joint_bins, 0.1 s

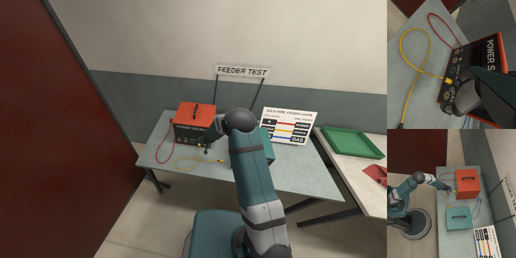R joints -23 49 103 -3 -47, 593 206 959, 22 -39 -89, 49 84 -24, 19, tips 15 23 124, 15 71 126, 7 44 74. Torso joints 797. Base. Camera 19 189 1749, 67 13 -73, 19 -98 0

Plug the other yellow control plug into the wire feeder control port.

133 126 133 122 145 51 128 128 128 128 128 128 128 128 128 128 128 128 128
